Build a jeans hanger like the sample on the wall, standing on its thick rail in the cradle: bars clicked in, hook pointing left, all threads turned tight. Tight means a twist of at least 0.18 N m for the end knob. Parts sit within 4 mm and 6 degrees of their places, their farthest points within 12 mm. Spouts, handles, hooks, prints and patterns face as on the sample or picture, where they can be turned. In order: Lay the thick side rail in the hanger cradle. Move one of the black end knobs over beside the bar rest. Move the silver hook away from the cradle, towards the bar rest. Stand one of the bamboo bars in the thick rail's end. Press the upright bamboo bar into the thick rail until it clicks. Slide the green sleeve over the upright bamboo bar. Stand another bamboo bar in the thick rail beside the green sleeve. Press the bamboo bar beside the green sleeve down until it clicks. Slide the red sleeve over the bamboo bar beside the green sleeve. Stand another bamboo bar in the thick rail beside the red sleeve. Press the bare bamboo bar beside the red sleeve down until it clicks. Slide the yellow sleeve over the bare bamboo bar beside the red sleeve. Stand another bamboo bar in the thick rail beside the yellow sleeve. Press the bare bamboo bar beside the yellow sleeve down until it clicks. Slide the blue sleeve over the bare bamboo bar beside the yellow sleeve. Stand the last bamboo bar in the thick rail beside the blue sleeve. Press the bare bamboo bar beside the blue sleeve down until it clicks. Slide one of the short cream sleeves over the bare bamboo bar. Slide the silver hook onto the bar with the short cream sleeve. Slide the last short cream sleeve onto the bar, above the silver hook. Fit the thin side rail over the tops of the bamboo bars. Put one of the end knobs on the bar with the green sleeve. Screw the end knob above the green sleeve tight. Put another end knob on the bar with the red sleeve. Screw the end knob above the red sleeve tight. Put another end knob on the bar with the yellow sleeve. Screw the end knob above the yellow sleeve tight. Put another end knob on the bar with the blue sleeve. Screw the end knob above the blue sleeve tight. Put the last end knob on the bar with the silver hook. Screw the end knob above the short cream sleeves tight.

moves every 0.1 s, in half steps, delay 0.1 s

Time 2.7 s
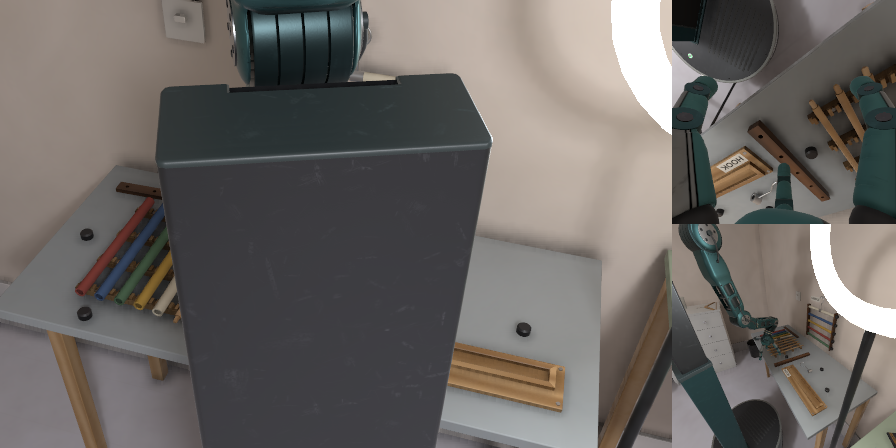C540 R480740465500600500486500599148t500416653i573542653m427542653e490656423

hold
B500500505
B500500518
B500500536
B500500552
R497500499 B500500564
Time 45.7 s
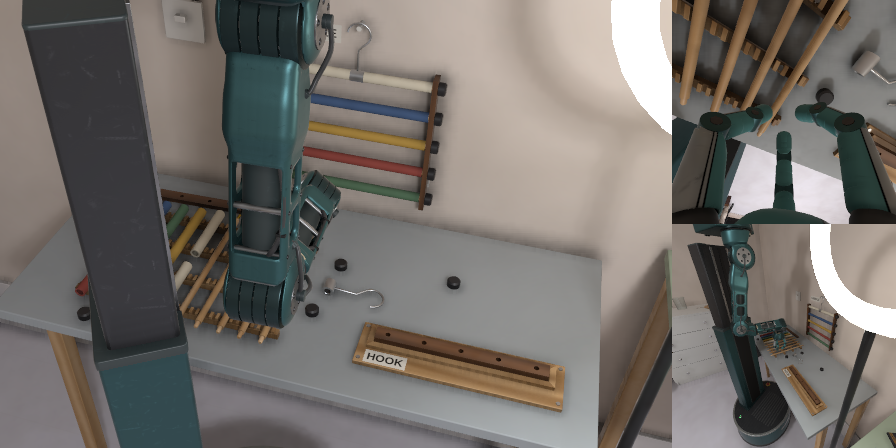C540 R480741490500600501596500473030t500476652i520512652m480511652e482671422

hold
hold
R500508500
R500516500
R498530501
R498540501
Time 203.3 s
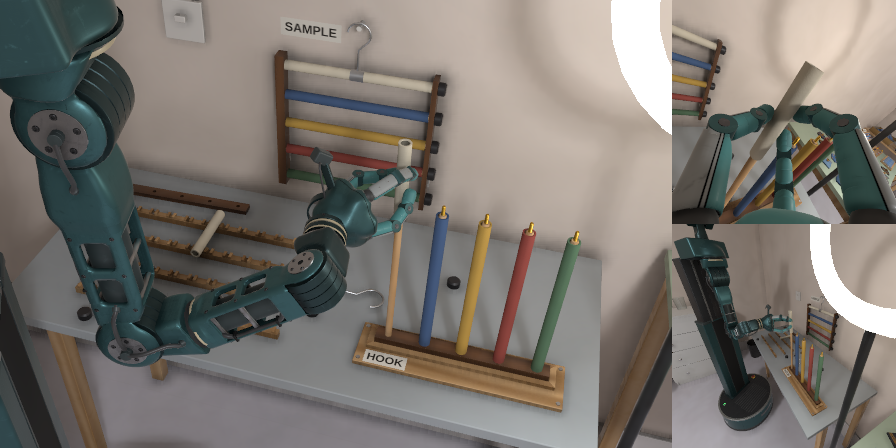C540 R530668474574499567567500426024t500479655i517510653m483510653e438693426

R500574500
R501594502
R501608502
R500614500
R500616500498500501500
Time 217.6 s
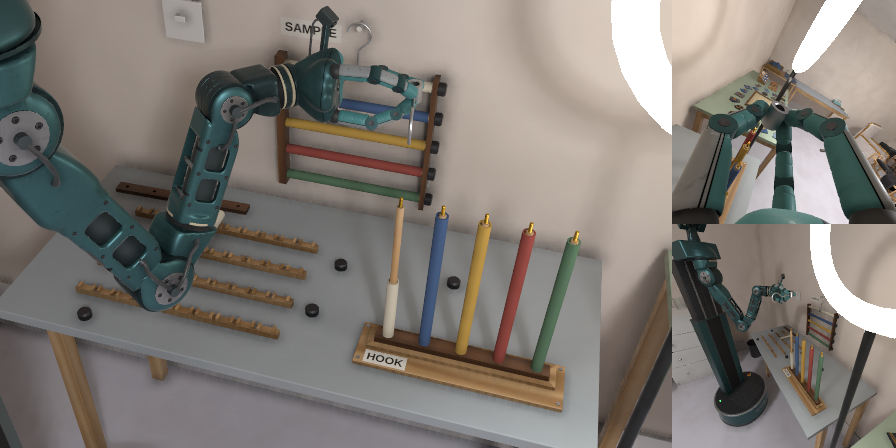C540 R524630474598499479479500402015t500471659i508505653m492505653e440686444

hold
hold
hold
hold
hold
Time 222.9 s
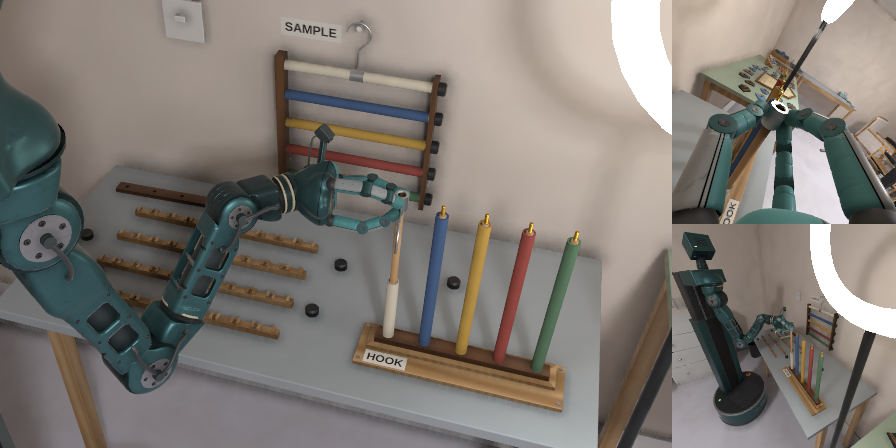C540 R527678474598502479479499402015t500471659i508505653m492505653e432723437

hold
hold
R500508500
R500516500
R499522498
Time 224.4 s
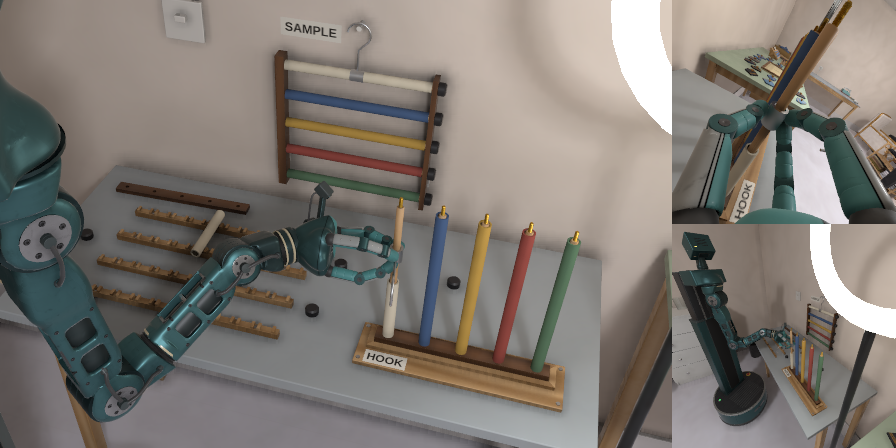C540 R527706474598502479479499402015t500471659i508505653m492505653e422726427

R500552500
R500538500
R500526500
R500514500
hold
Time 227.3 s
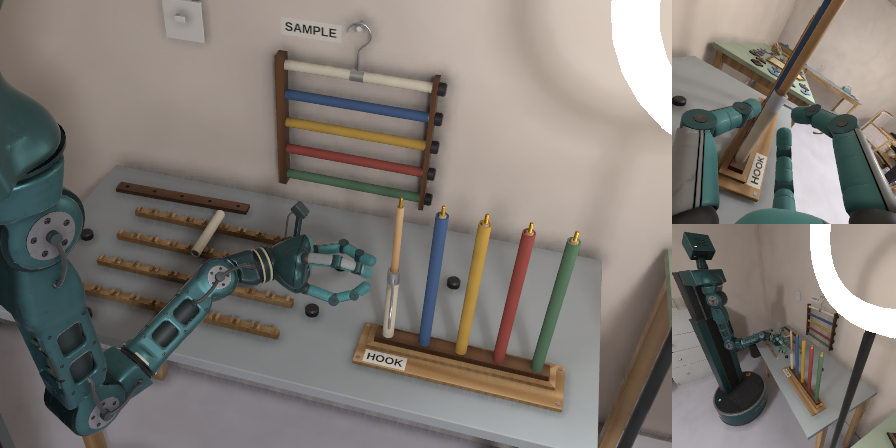C540 R517717476598502479479499402032t500463653i516509652m485509653e415726421

R459504521496494509500t500501499i504502499m496502499
R443506533492490515500t500503498i494497497m505497497
R436508546488484521500t500505500i501501500m498501500
R434510551486480525500t500503501
R440512555483478529500t500503501
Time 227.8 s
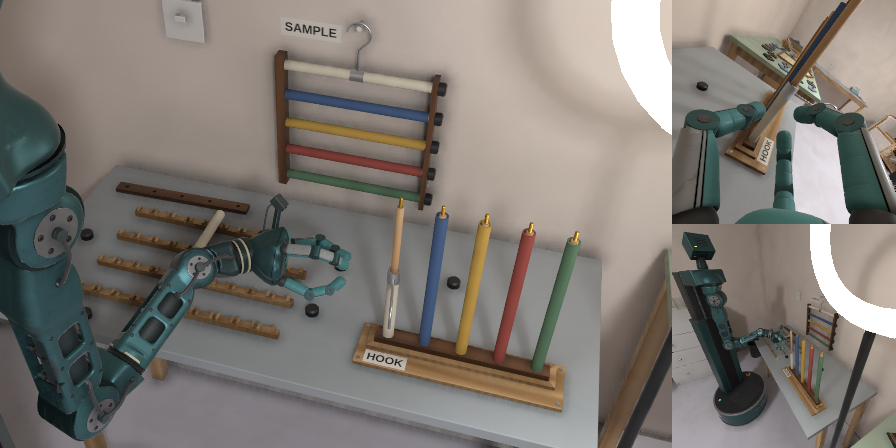C540 R504718484598512488489491401033t500471652i519511651m481511651e414726419

R445514555483478529500t500502500i498499500m502499500
R450512552486478530500t500507497i490494496m510494496
R452512551486478530500t500502500i501501500m499501500
R455510549486478530500
R457510548485478528500i506503502
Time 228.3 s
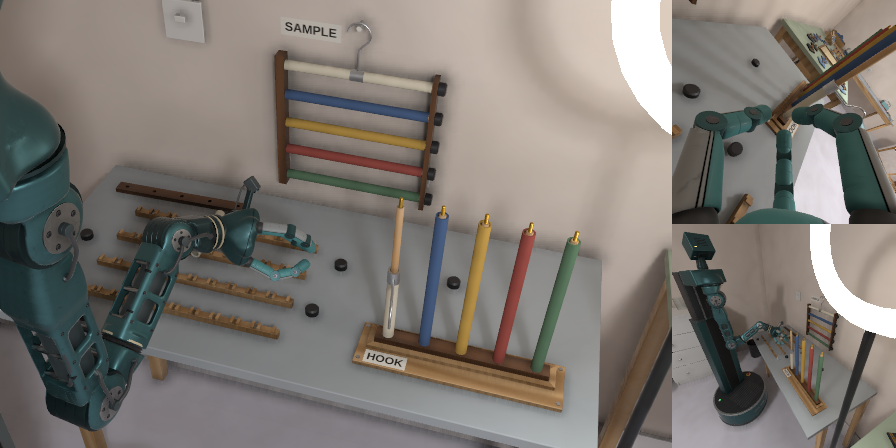C540 R490722498593536503512477404028t500475651i518510651m482511651e417726425

R459510547485478528500
R459510547483478529500
R459510547484478530500
R459510547486478530500
R461510547486478530500
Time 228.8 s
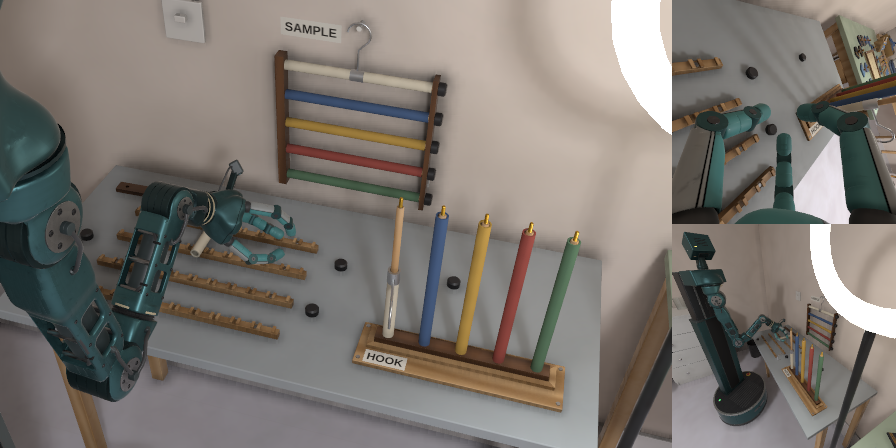C540 R479725511580559513537469412035t500474652i522513652m478513652e421724438

R461510547485478528500
R462508546485478528500
R461510547486476530500
R462510544484478530500
R462510544483478529500
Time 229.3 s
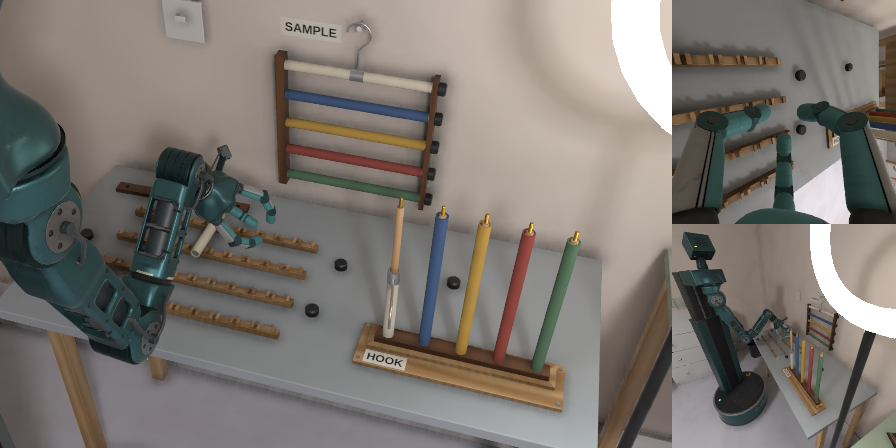C540 R468729523559579518561471427035t500474652i522513652m478513652e427719453

R462508544485478528500
R462510544486478530500
R463510543486478530500
R462512541485476528500
R462512539485476528500
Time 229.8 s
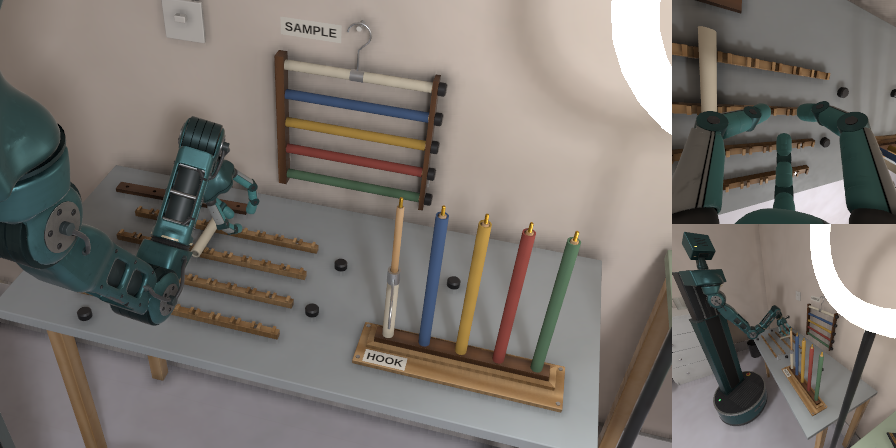C540 R458731532537592515579478442035t500474652i522513652m478513652e431713463

R462512539485476528500
R464514536485478528500
R464518531485478528500
R469522522486480525500
R474522515488482520500
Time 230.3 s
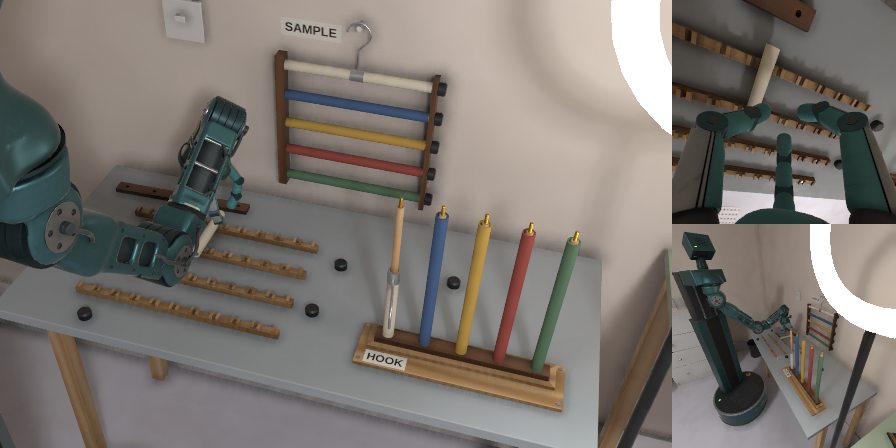C540 R448735542512599506592492462035t500474652i522513652m478513652e436703475

R481518512494486514500
R487514506496492509500
hold
hold
hold
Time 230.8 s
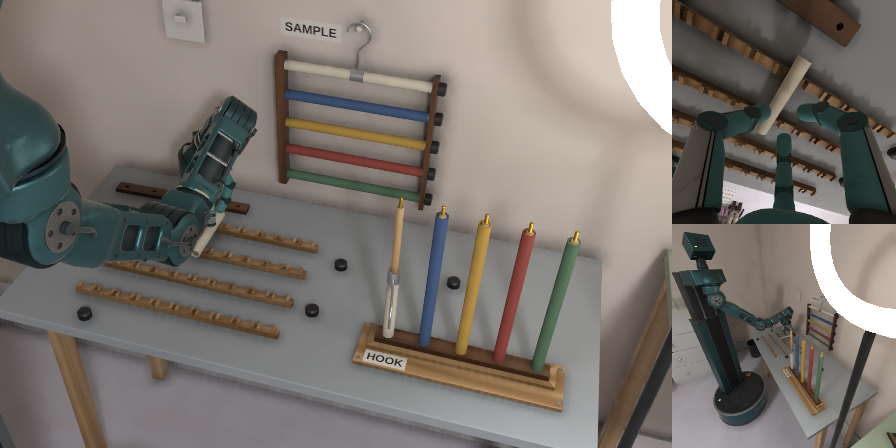C540 R443740544500600500596500472035t500474652i522513652m478513652e437698479

R500508500
R500516500
R500530500500498500500
R499540498
R497544499
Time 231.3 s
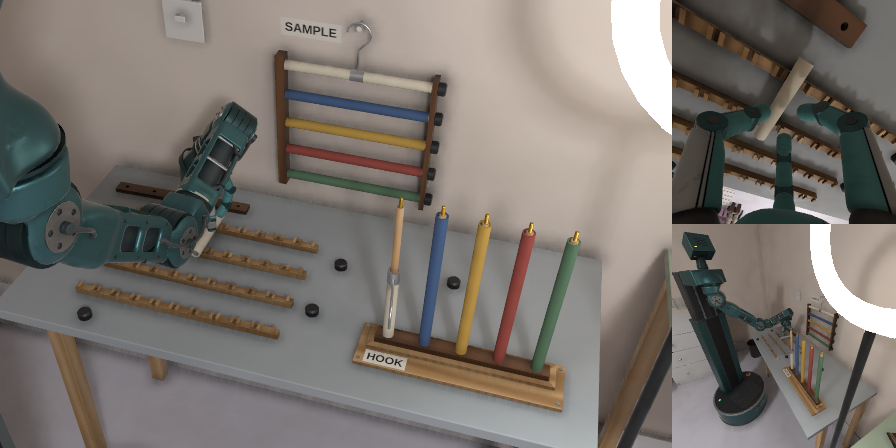C540 R443745544500600500596500473035t500474652i522513652m478513652e437699479

R497540499
R500530500
R500520500
R500510500
R500504500
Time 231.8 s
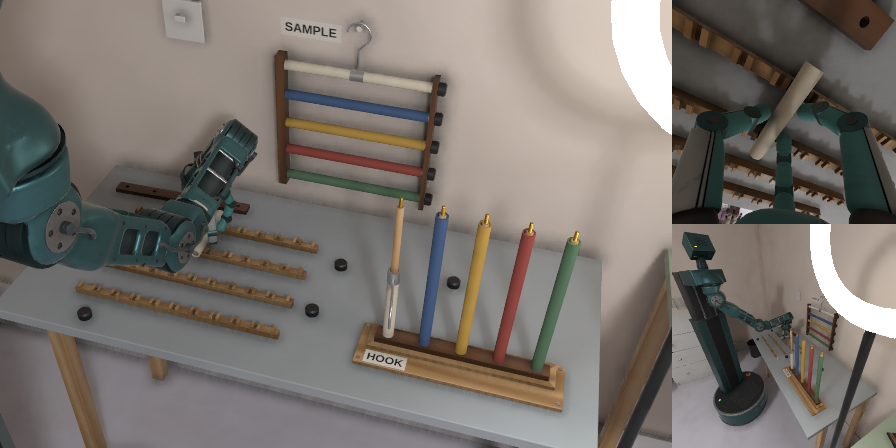C540 R443752544500600500596500473035t500474652i522513652m478513652e436700478

hold
hold
Rt500504502i496498501m504498501
hold
Rt500504502
Rt500506501i495497500m505497500
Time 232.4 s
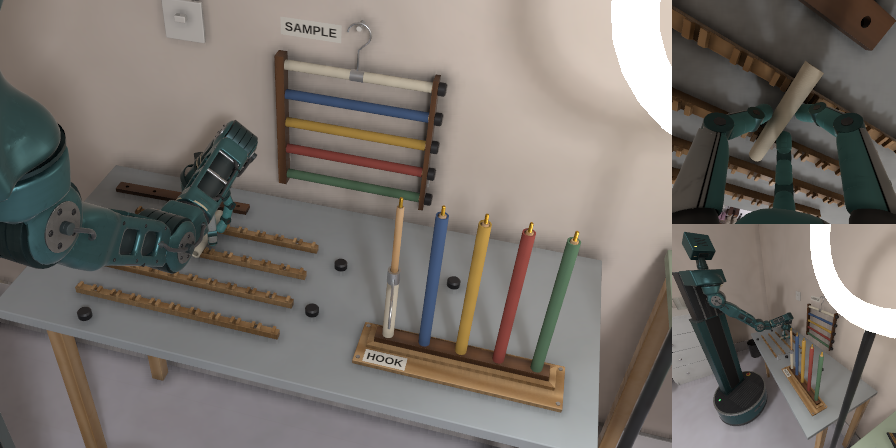C540 R443752544500600500596500473029t500477655i520511653m480511653e436700478

Rt500506500
Rt500509498i495497499m505497499
Rt500513495i493496498m507496498
Rt500515494i492495497m508495497
Rt500515493
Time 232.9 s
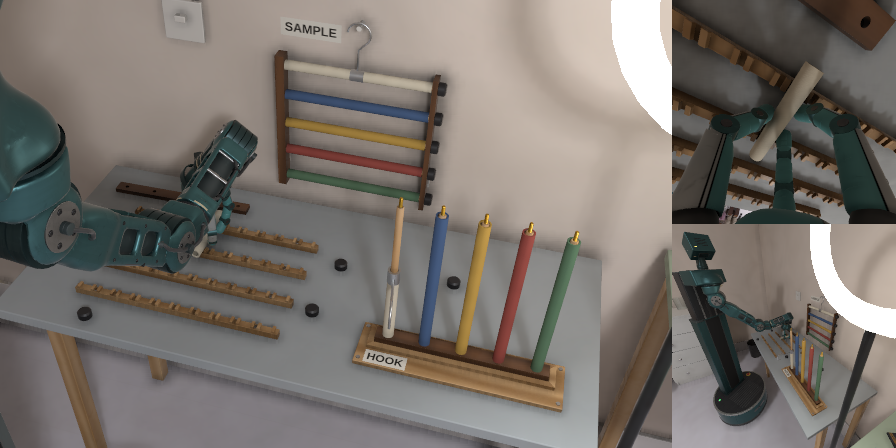C540 R443752544500600500596500473026t500479656i518510654m482511654e436700478

hold
hold
R500488500
R500474500
R500456500502500499500
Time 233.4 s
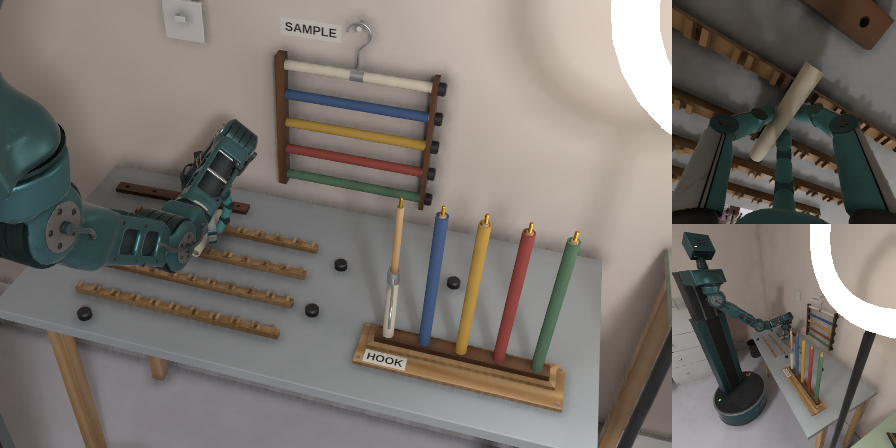C540 R443751544500600500596500473025t500480655i518510654m482511654e436700478

R504442498504500500500
R518432496512506496500
R535430489520512490500
R546436481525516487500
R553440476529516486500
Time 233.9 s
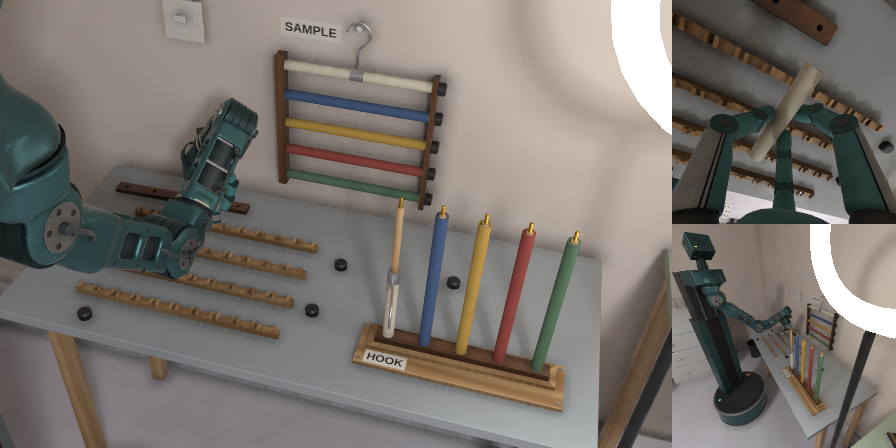C540 R447735543505599511595499468025t500480655i518510654m482511654e437702476

R556444470532516484500
R559444466531516482500
R561444461531516482500
R563440455530514480500
R566436449530514480500
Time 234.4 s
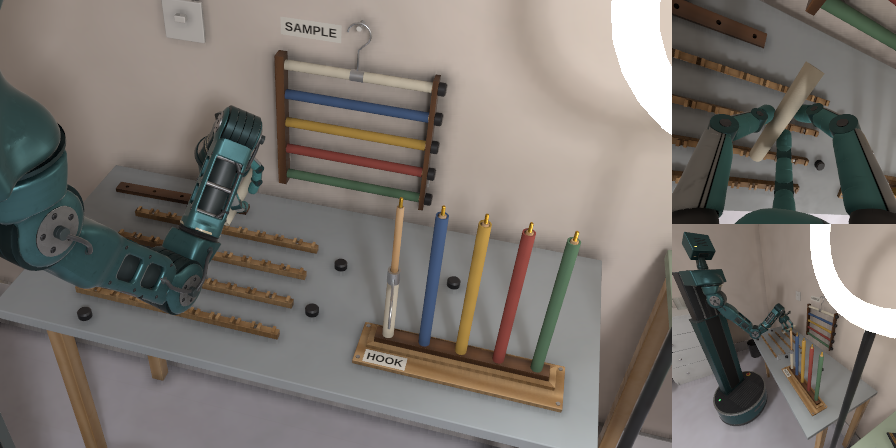C540 R463720535522591536589497454025t500480655i518510654m482511654e440710464

R566432444529514478500
R567432442528514479500
R567430442527514478500
R564430441525514478500
R562430440525512478500
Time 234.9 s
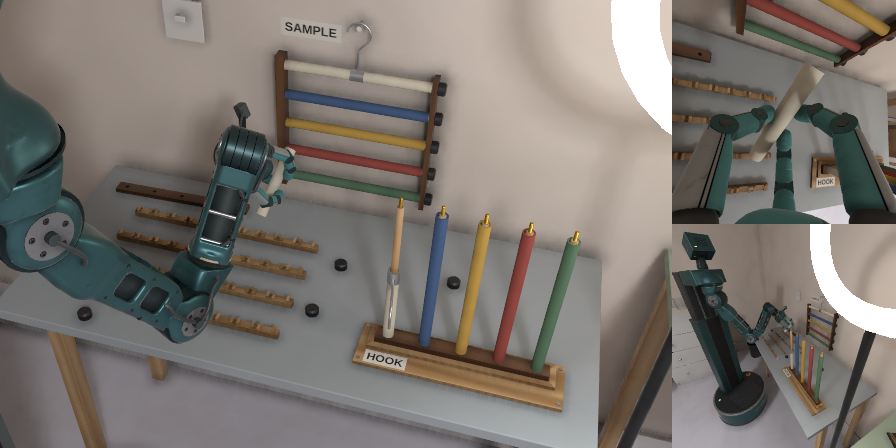C540 R481702521543573554582494443025t500480655i518510654m482511654e445713454

R563430439525512478500
R563432439523512479500
R563432437523512479500
R563432437525514478500
R563432437524514477500
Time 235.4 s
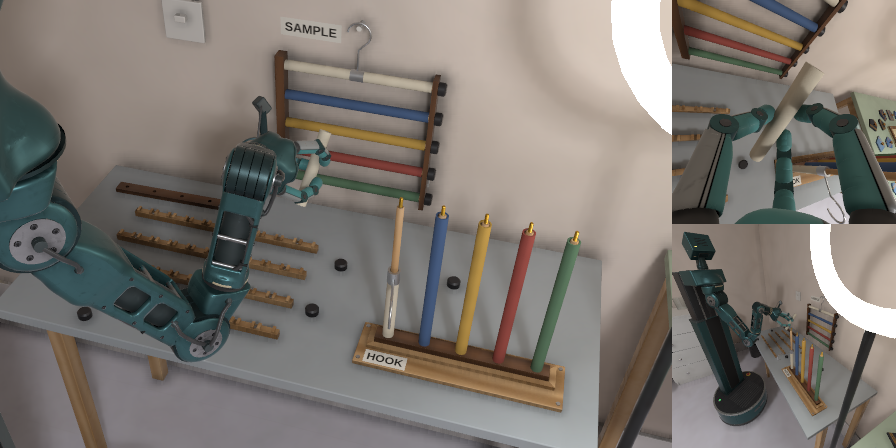C540 R497684506560551562574494433025t500480655i518510654m482511654e452714445

R562432436522514478500
R563434435522512478500
R565436434524512477500
R567442433524514477500
R564446432524514477500
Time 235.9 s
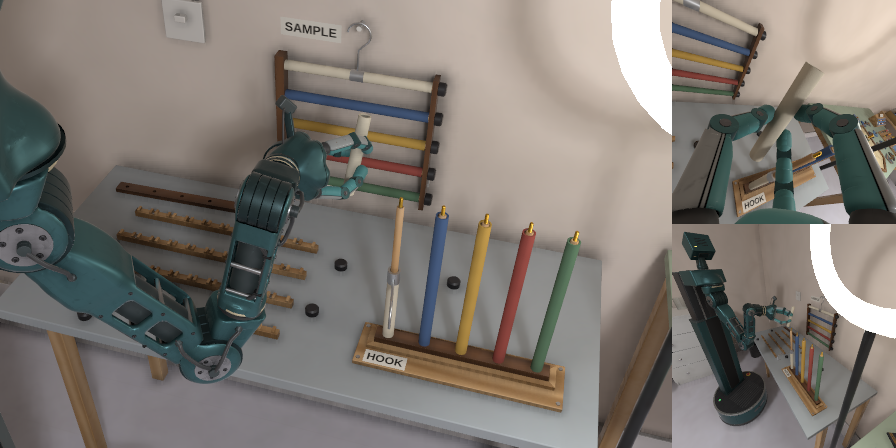C540 R516664487576521562564496423025t500480655i518510654m482511654e460712432

R560460436523514479500
R555478445520512481500
R541492461515508486500
R526500476509506491500
R513502489504504496500
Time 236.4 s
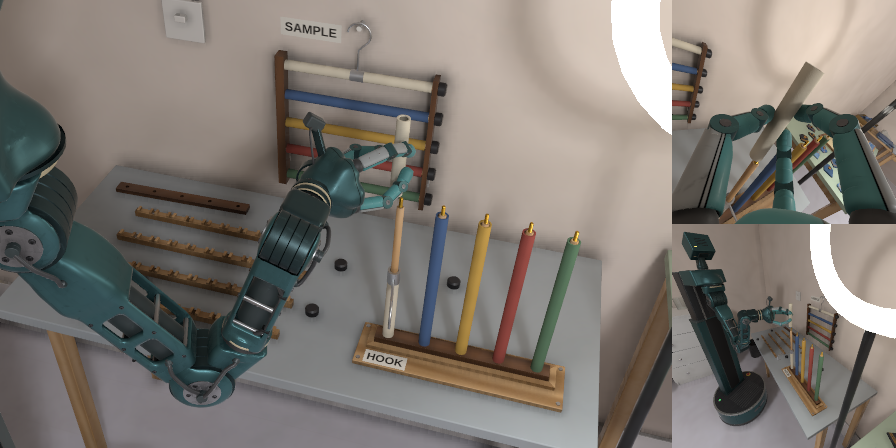C540 R528658475582502557557500418025t500480655i518510654m482511654e459714425

hold
hold
hold
R500504500502500499500
R501508502
R499514503501500497500
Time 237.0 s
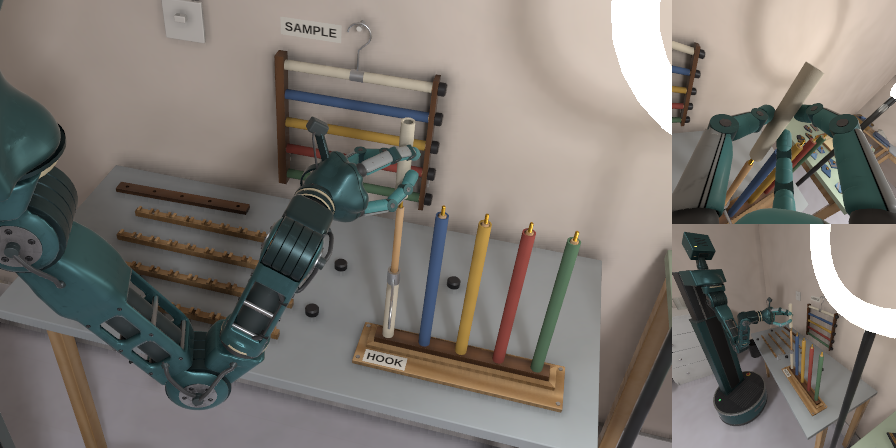C540 R529659475583499556556500417025t500480655i518510654m482511654e457715424

R498518501
R500524500
R500526500
R500528500
R500522500
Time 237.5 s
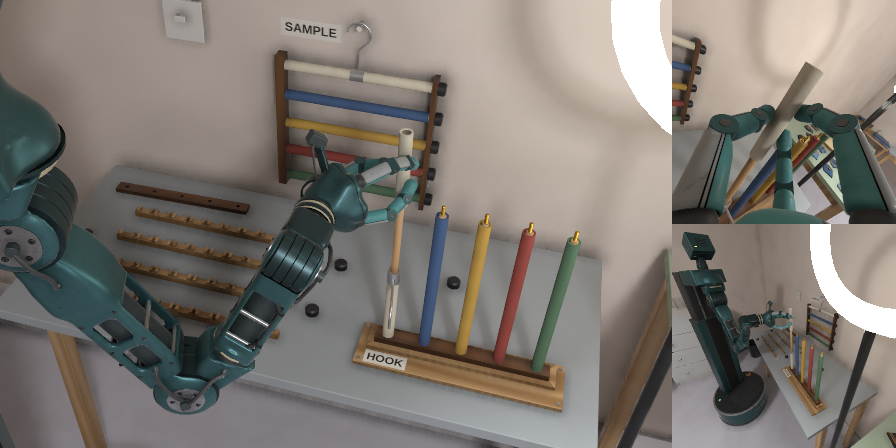C540 R529664475583498556556500417025t500480655i518510654m482511654e451718424

R500514500
hold
hold
hold
R500508500500502500500
R498520501500506500500
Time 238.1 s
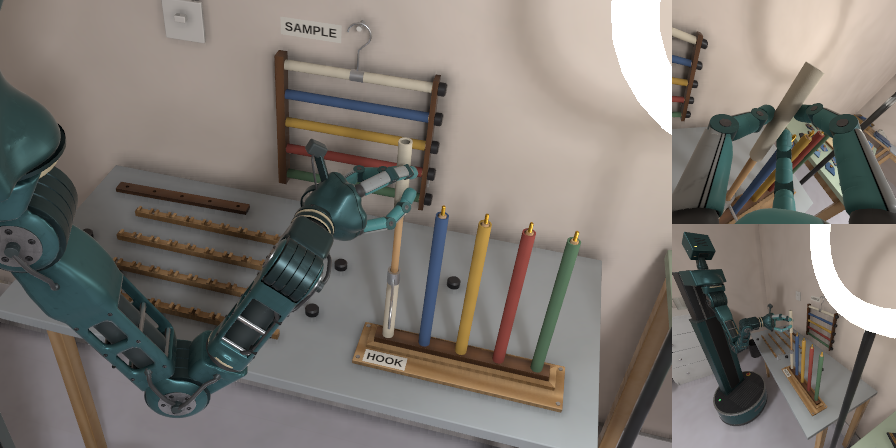C540 R529667475583498556556500417025t500480655i518510654m482511654e450719424

R498542501501512502500
R497558504501518502500
R497568504500526500500
R496568506500532500500
R496564504500536500500
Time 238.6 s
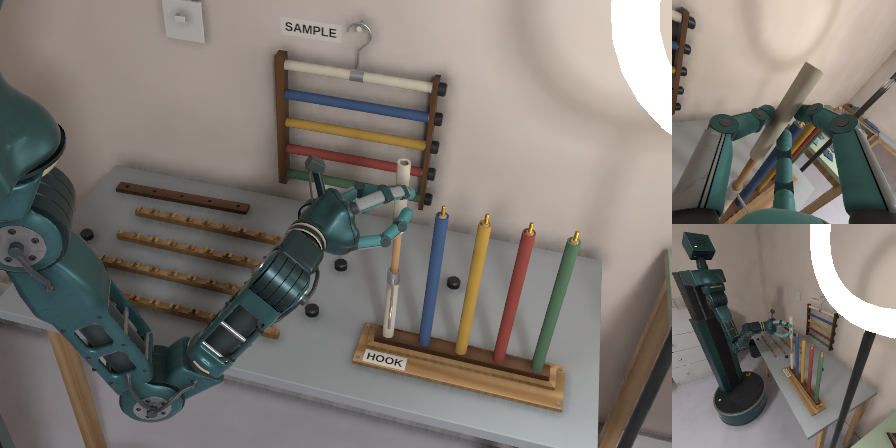C540 R529679475591499542542500409025t500480655i518510654m482511654e434724425

R496560504500536500500
R497556504500528500500
R497554504500520500500
R498542501500512500500
R498530501
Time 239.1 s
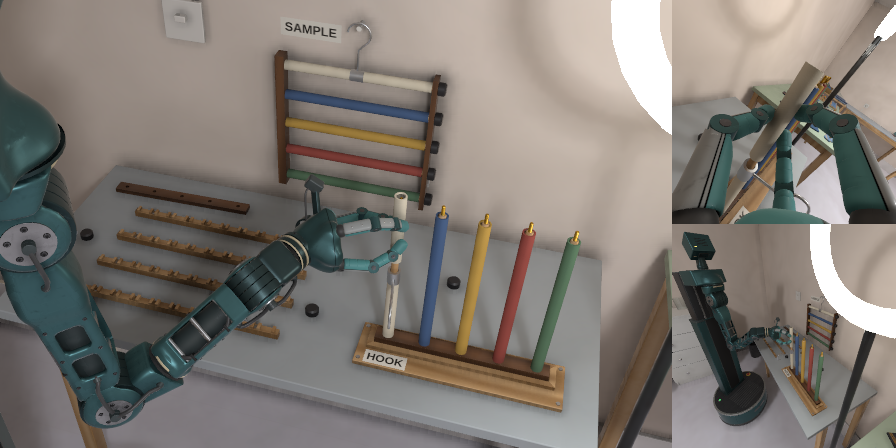C540 R529693475598499520520500402025t500480655i518510654m482511654e423726424

R500514500
R500506500
hold
hold
Rt500507497i496498498m504498498
Rt500501500i499500500m501500500
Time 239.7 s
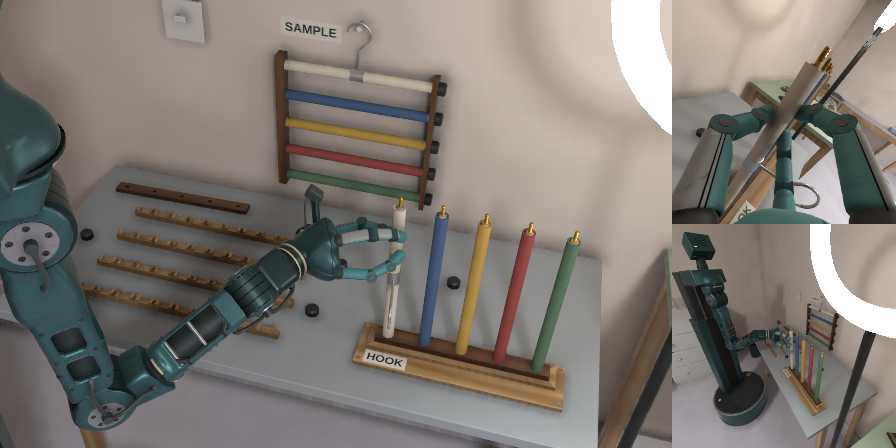C540 R529697475598499518518500402025t500479655i518510654m482511654e421726423

Rt500499500i501500500m499501500
Rt500499500i502501500m498501500
Rt500499499i502501500m498501500
Rt500498499i503502500m497502500
R500500500t500493498i507504499m494504499
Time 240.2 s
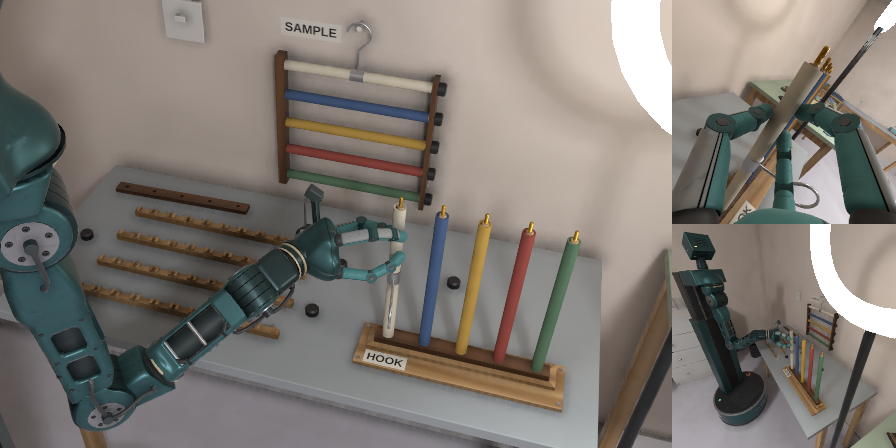C540 R529697475598499518518500402030t500476655i520512654m480512654e421726423

Rt500492498i507504498m493504498
Rt500496499i504502499m496503499
Rt500500499i501500499m499500499
R495500498
R483500497
